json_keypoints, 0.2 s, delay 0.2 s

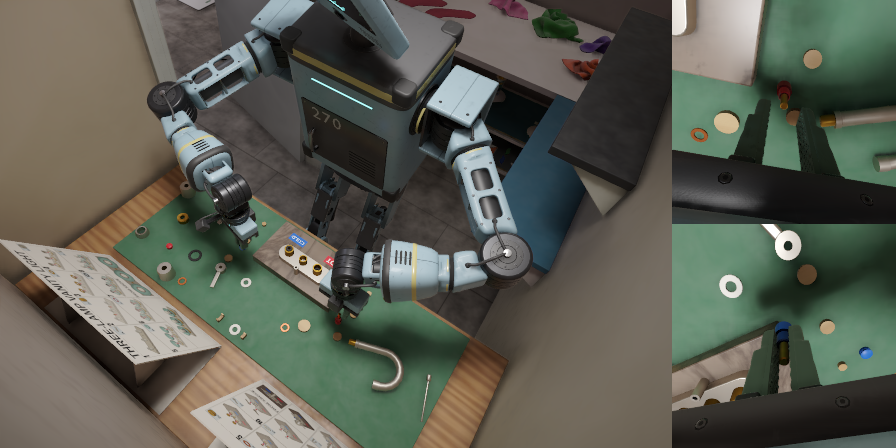R 419 -86 112, 0 0 -100, -22 -98 0, 11. L 410 234 90, 0 0 -100, 1 100 0, 26. Base. Camera 805 412 1058, -51 -28 -81, -57 82 7
{"right": {"points": [418.7, -85.5, 231.6, 422.6, -70.9, 111.6, 415.9, -101.0, 111.6]}, "left": {"points": [410.0, 234.8, 210.0, 410.7, 257.3, 90.0, 410.2, 211.5, 90.1]}, "base": [0.0, 0.0, 0.000]}

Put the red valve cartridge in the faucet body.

{"right": {"points": [364.7, -11.1, 248.2, 367.2, -1.8, 128.2, 362.8, -21.4, 128.3]}, "left": {"points": [410.4, 235.1, 207.1, 411.2, 258.0, 87.1, 410.8, 212.2, 87.1]}, "base": [0.0, 0.1, 0.000]}
